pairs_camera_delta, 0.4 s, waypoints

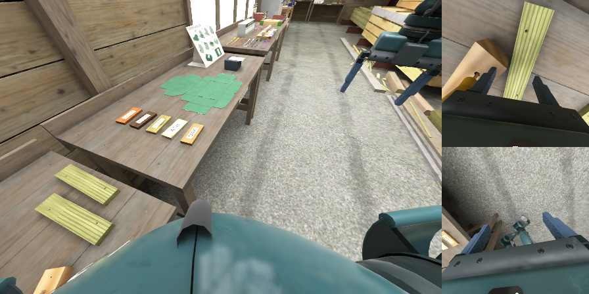R 392 -141 383, -1 67 74, 84 40 -36, 110. L -764 254 345, -3 73 69, 24 -66 71, 78. Base. Camera 502, 0 -68 -73

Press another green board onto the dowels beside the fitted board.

R: position x=-4 y=-2 z=+0 rotation rx=-0.1 ry=+0.2 rz=-0.2 | L: position x=+3 y=+1 z=+6 rotation rx=-1.3 ry=-0.6 rz=+0.5 grip=-2 | base forward=+0 left=+0 turn_left=+0.0
